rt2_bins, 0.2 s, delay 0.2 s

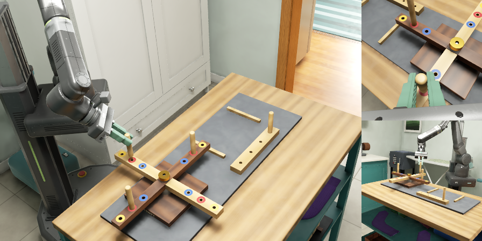R 307 -445 171, 68 -3 -73, -4 -100 0, 15. Camera 485 -1423 1013, -1 78 -63, 100 -4 -8

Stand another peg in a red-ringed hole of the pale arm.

0 129 128 125 128 128 128 225
